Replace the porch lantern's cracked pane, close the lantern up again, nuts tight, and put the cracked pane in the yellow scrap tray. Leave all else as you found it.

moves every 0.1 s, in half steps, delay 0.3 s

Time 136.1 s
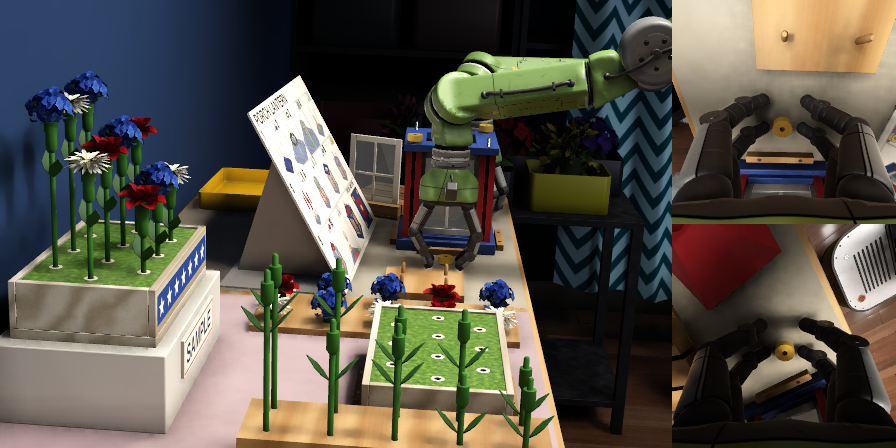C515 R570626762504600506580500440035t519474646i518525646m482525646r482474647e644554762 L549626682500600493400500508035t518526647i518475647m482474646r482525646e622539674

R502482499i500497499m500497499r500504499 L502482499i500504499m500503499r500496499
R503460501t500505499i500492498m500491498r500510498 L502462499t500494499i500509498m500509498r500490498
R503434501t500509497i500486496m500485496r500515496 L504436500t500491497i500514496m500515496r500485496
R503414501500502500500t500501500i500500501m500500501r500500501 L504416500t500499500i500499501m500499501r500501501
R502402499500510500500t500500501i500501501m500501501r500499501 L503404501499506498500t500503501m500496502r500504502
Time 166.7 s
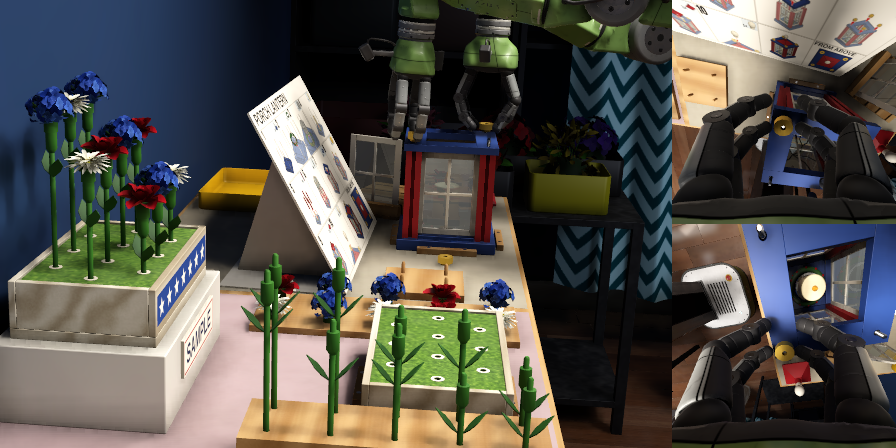C515 R568579733498600493403500525024t519480647i518521647m482520647r482479647e641541754 L532579710494600499493500600025t518520647i518480647m482479646r482521647e610519686

R504498500498492501500t500501500i500499500m500496499r500503499 L503498498500492500500t500494497i500509496m500510496r500490496
R509498499498452501500r500503500 L505498492500452500500t500492497i500512495m500513495r500487495
R514498501500408500500t500498502m500496500r500504500 L508496486500408500500t500494498
R518498503502388499500m500495499r500506499 L512496485500388500500i500504499
R519498505500384500500m500495499 L513498487500384500500
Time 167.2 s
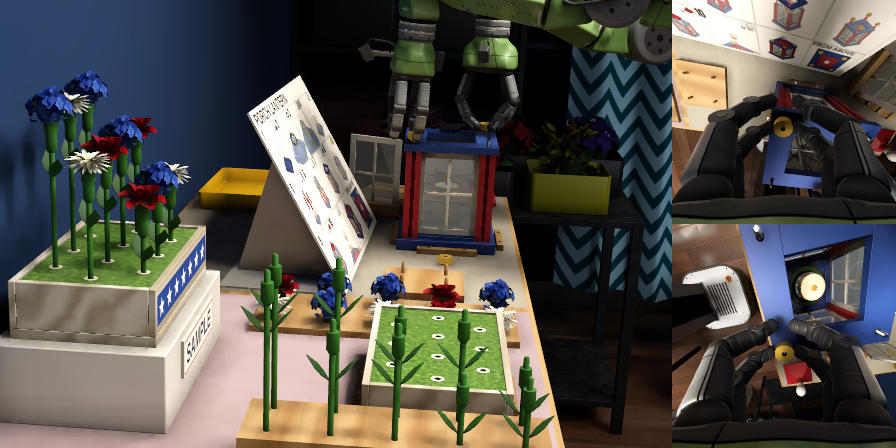C515 R569580733498600492402500519011t519487645i518514645m482518647r482482647e642540754 L532580709493600499488500599008t518513645i518489644m482482646r482517646e610520686

R517498508500384500500m500494499r500507498 L515498491500384500500
R515498512500384500500m500494498r500508498 L519496493500384500500
R511500514500384500500r500509498 L520498497500384500500
R507500515500384500500m500493498e500466500 L519498500500386500500
R503498517500384500500m500493498r500510497 L518496503500386500500
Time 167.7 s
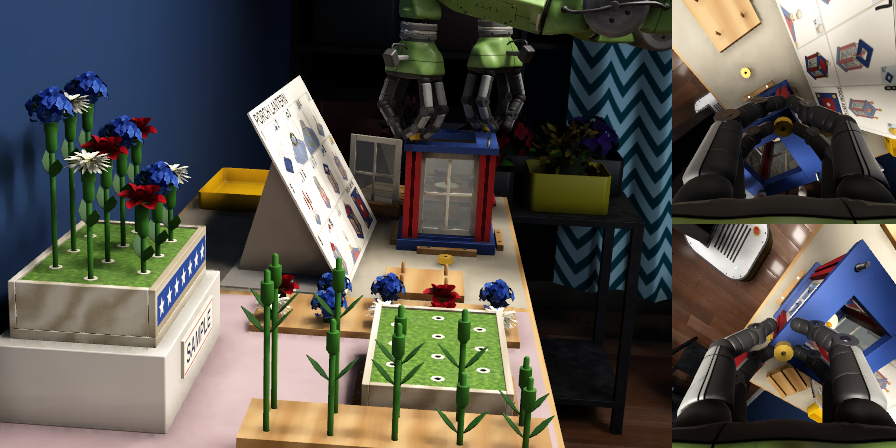C515 R572579734505600494426500433014t519485647i518515646m482517648r482481648e643534755 L534580706497600494413500549000t518509644i518494642m482482646r482517646e610524686

R501498516500384500500r500511497 L518498506502384499500
R498500515500386500500m500492497r500511496e497498499 L515498509502384499500e494508499
R494500513500384500500r500511496e496508498 L515498512500384500500e496508500
R490498511500384500500r500512496 L511496514500386500500
R488498507500384500500m500491497r500512496 L508496516500386500500
